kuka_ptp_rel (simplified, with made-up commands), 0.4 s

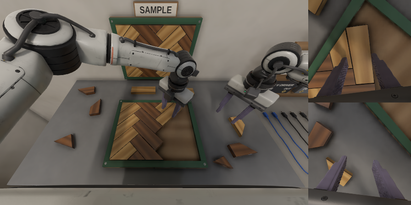R joints 79 68 -79 116 -93 93 -79, 399 -312 95, -1 0 -100, 81 59 0, 59. L joints 100 -6 -112 75 103 -73 32, 449 -72 56, 4 5 -100, -71 -70 -7, 55. Torso joints 387. Base. Head 0 52. Camera 145 -1 500, 62 0 -78, 0 -100 0

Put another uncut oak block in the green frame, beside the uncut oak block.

R: PTP_REL {A1 1.78, A2 -19.93, A3 -2.30, A4 -21.41, A5 -2.40, A6 -0.37, A7 13.69}
L: PTP_REL {A1 4.40, A2 15.55, A3 0.18, A4 17.26, A5 0.64, A6 1.90, A7 0.38}
